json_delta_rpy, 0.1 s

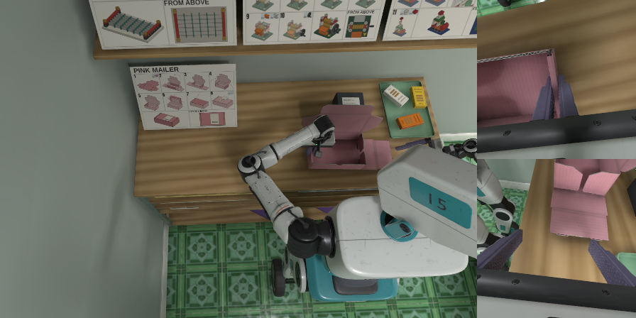R 393 -274 844, 3 75 -66, 100 -4 0, 127. L 447 112 853, -1 0 -100, 4 100 0, 9. Base. Camera -82 432 2203, 36 -1 -93, -3 -100 0

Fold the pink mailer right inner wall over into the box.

{"right": {"position": {"x": -0.1, "y": 6.3, "z": -3.7}}, "left": {"grip": 0.00}}
